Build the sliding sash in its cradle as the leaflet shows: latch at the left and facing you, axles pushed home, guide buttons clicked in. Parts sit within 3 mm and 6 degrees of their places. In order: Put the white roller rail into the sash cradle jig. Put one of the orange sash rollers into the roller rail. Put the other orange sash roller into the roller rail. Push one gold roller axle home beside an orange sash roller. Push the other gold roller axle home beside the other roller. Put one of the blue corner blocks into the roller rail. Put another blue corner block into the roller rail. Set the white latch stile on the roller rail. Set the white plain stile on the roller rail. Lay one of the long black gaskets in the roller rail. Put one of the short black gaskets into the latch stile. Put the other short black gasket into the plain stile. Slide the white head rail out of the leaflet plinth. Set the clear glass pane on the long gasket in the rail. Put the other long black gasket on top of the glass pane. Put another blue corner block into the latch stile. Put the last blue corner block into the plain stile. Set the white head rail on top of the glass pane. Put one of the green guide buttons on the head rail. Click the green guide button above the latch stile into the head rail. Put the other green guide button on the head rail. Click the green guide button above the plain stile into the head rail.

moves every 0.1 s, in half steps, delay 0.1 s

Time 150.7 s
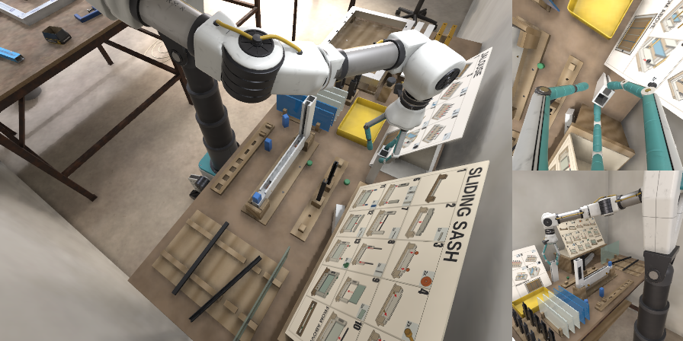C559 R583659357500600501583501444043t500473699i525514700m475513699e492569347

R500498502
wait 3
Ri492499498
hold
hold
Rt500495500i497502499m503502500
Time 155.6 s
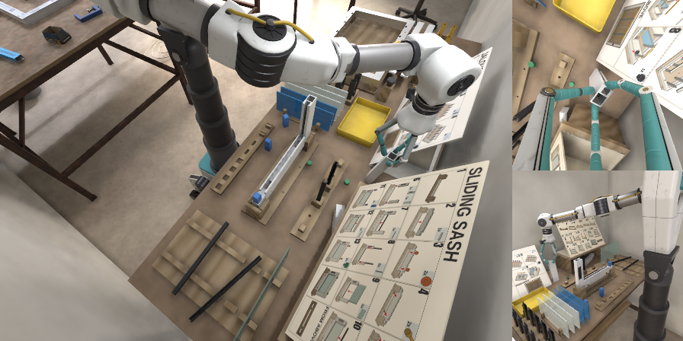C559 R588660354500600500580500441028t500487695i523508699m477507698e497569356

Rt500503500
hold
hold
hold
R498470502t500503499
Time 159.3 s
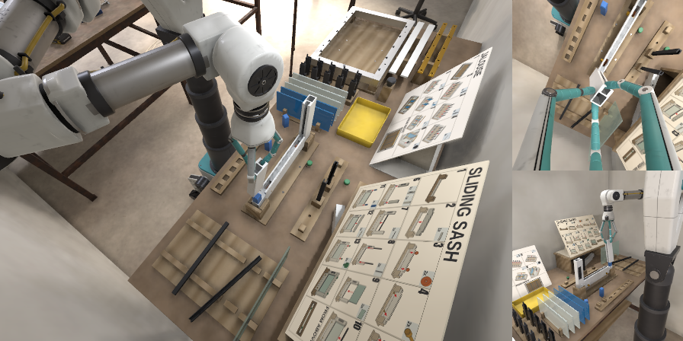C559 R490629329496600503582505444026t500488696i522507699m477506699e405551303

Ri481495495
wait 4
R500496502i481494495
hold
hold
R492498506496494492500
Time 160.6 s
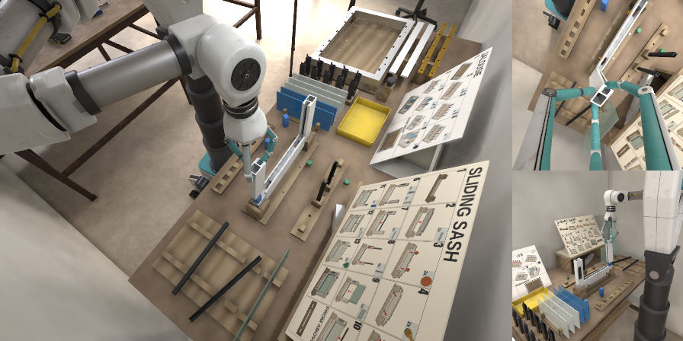C559 R488629329504600498586495449026t500488696i522508699m478506699e400551303

R492498506
hold
R502498504500500500500
hold
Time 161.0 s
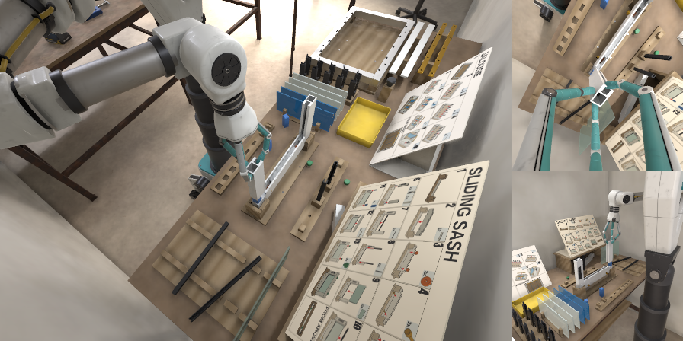C559 R487629330510599496588489453026t500488696i522508699m478506699e394551304

hold
Rm521498494
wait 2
R498504504m520497494
R498510506
R498516506500502500500
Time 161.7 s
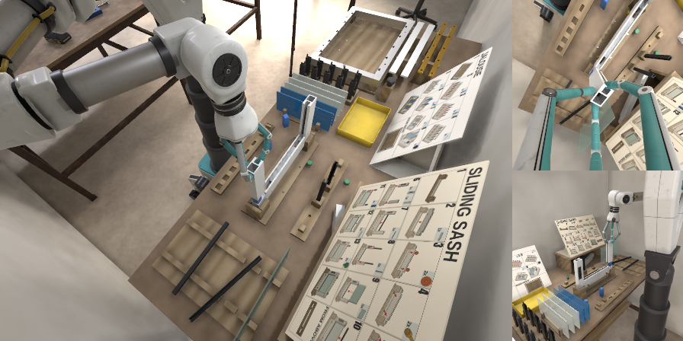C559 R487629330510599496587489453026t500488696i522508699m478507699e394551304

R498520504
R496524502i481494494
R496528502
R498532504500500498500
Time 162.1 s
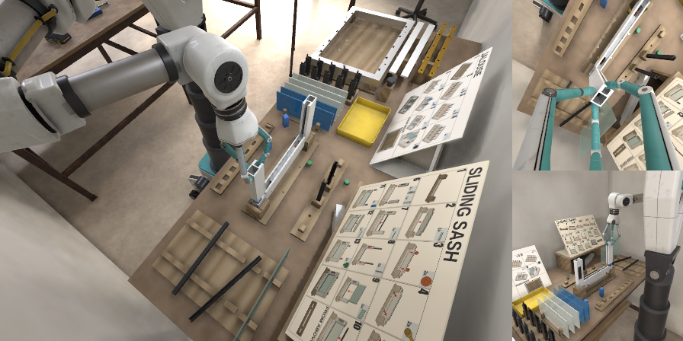C559 R487633330510599496587489452026t500488696i522508699m478506699e394552304

R500534504
R498524504
hold
hold
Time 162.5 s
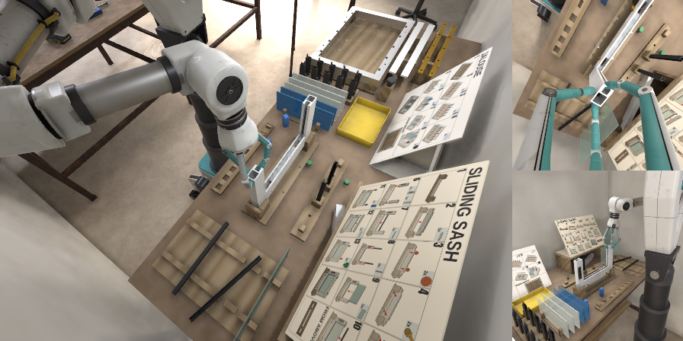C559 R487639330511599496587489452026t500488696i522507699m478506698e394554305

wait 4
R498502502t500501500i490497498m510499498
Rt500501500i500500501m500500501
Rt500499500i501500500m499500500
Rt500498500i501501500m499501500
Rt500497500i501501499m499501499
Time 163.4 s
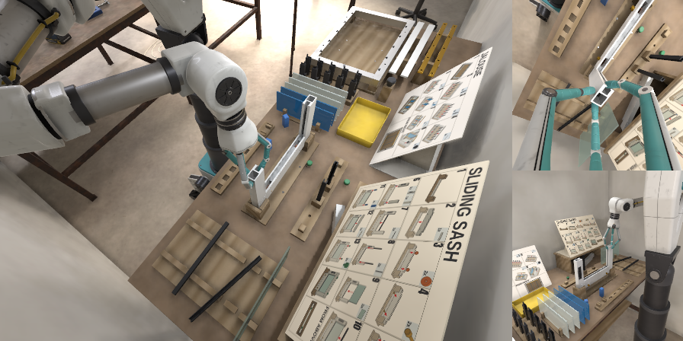C559 R487639330511599496587488452029t500488696i524508700m476507699e393554305

Rt500497500i502501500m498502500
Rt500487501i506506500m494507500
Rt500483502i509510500m493509500
Rt500484502i509511500m495507500
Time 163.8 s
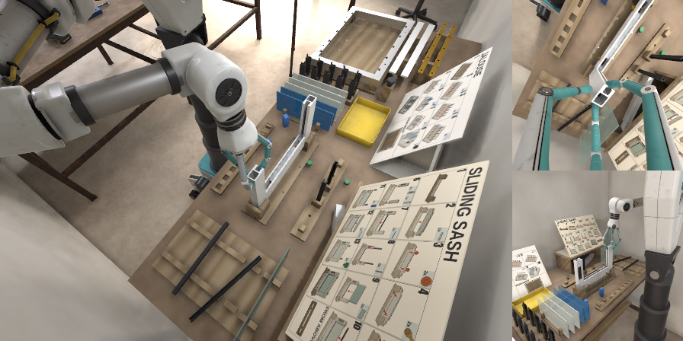C559 R487639330511599496587489452047t500474697i530514699m471513699e393554305

Rt500491502i504507500m499504501
R500496504i498500500
hold
Ri497497500
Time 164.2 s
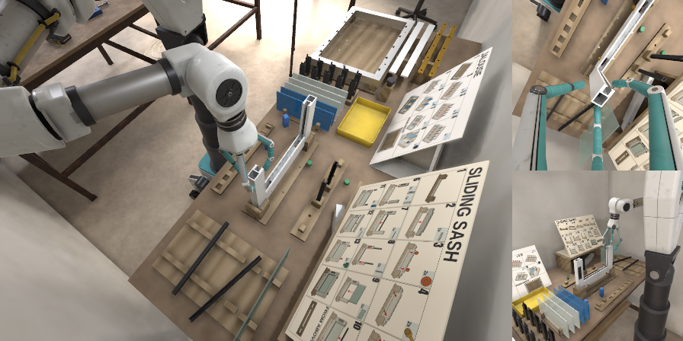C559 R487639330511599496587489452059t500465699i533519699m470517700e393554305

hold
R498498504
R496498506i499500500
hold
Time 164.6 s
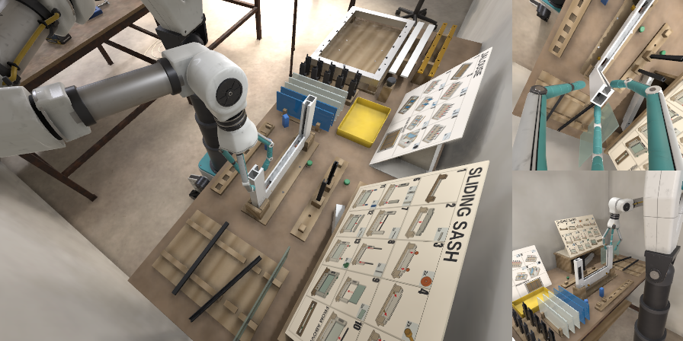C559 R487639330511599496587489452057t500465699i531517699m470517700e393554305

R494498506
hold
R494498504
hold
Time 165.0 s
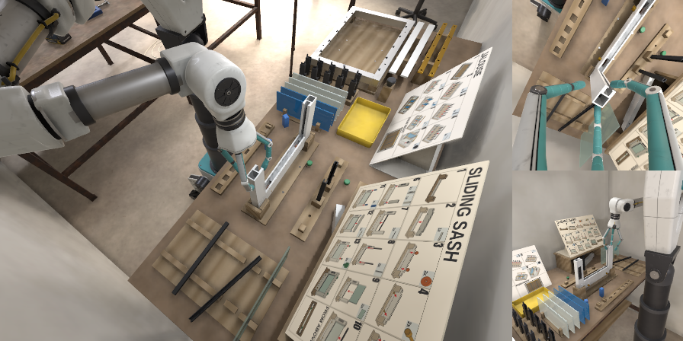C559 R486639331511599496587489452057t500465699i531518699m470517700e393554305

R496498506
R496496506
R496496506
hold
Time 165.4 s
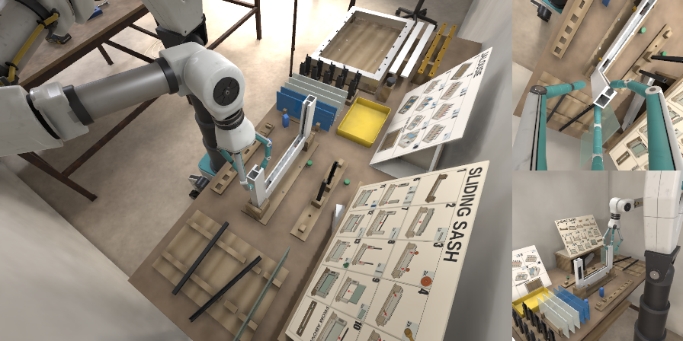C559 R486639331511599496587489452057t500465699i531518699m470517700e393554305

R498498504
hold
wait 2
R498476502t500502500i498499500m502499500
R498454500t500504500i495497500m506497499
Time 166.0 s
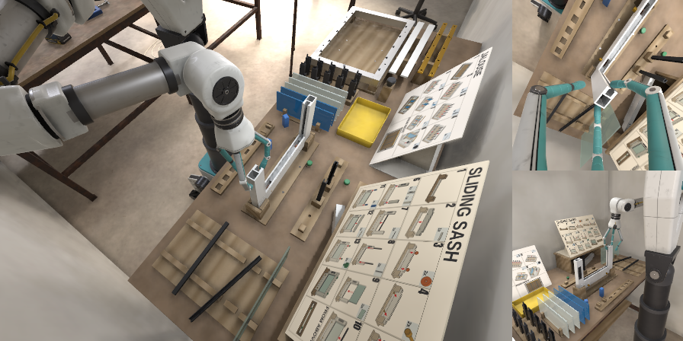C559 R485639331511599496587489452056t500466699i530517699m470517700e392554305

R495436490500502500500t500501500i499499500m501500500
R491434474500504502500
R481456441500510504500i501501500
R471482409502516506500
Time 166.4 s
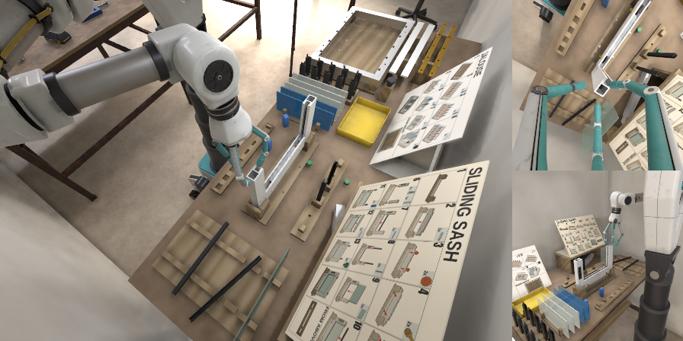C559 R484629327510599496586489450053t500467699i529516699m472516700e389550305

R464504388502520506500
R461512380502520506500
R461514378502520506500
R463514378502522506500
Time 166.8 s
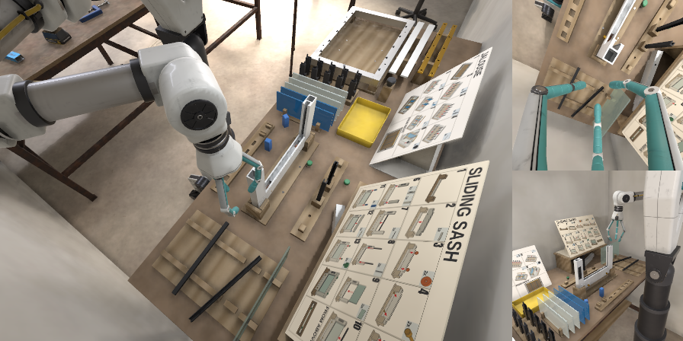C559 R478630309506600497581493441053t500467699i528517699m471517700e383548307

R463518382502522506500
R463524384502520506500
R464536390502518504500
R468548398500518504500
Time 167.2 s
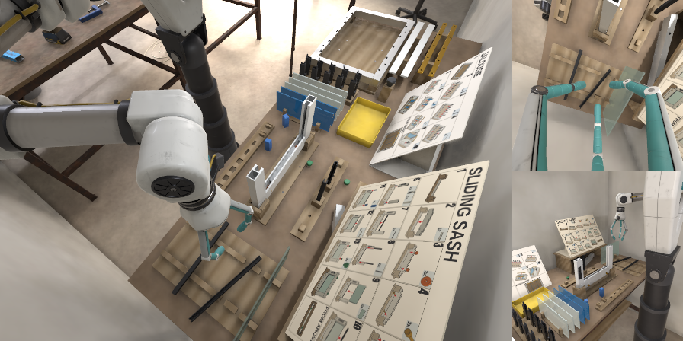C559 R472634288503600499573497432053t500467699i528517699m471517700e381548308

R471564411500516504500e518508493
R476578425500514504500
R483588443500510502500
R486596461
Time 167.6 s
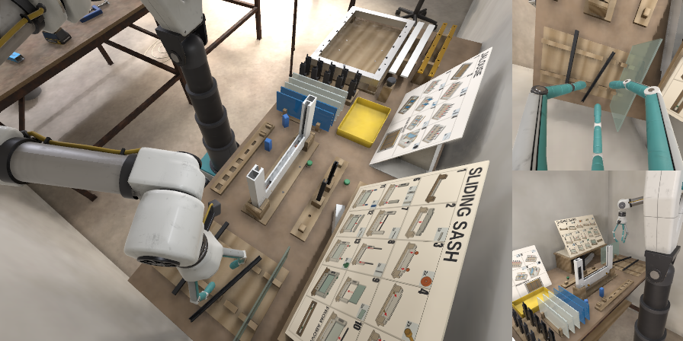C559 R467646272500600500566500425053t500467699i528517699m471517700e384549307

R491602476498504500500
R493602488
R498602496
R498598500
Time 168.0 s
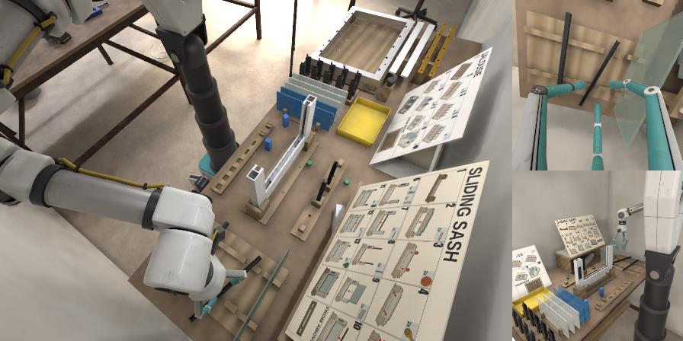C559 R466664267500600500564501424053t500467699i528517699m471517700e389554306

R498584504
R498564504
R500538504
hold
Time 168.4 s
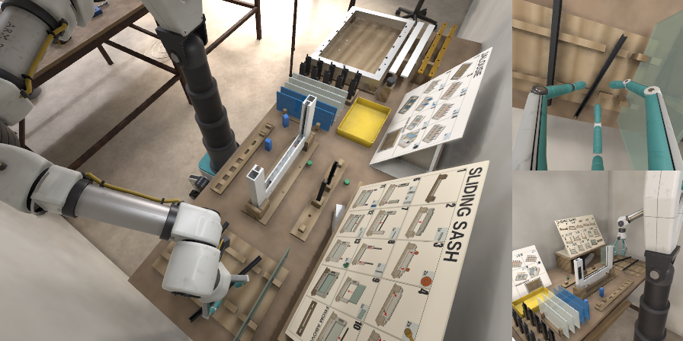C559 R465679267500600500564500423053t500467699i528517699m471517700e394560306

hold
hold
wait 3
R498502504t500505500i496497500m505497500
R498506504t500511500i491494500m510494500
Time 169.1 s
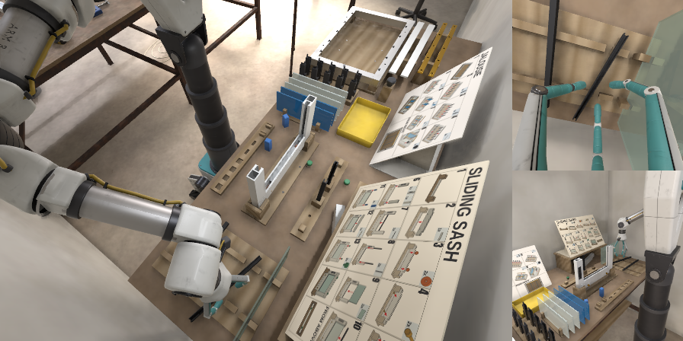C559 R465680267500600500564500423053t500467699i528517699m471517700e394561306

R498510504t500507500i495497500m505497500e512502497
R500512504t500504499i494497499m506496498
R500516504t500501500i499500500m502499500
R498522506i498499500m502499500
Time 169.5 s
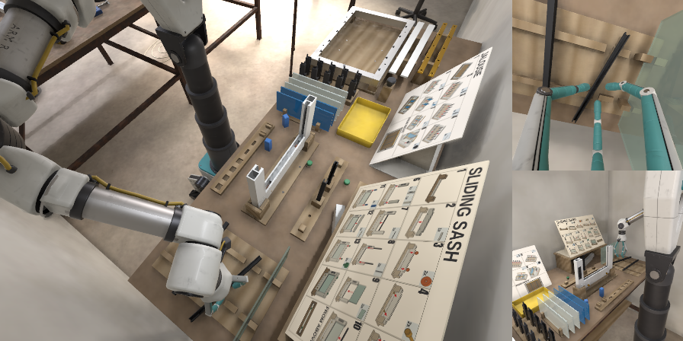C559 R465683267500600500564500424034t500476699i520512699m481511699e396561305

R498532504t500506499i493496498m507496498
R498540504t500501500i499499500m501499500
R500530504t500502500i498499500m503498500
Rt500506499i493496499m507496499
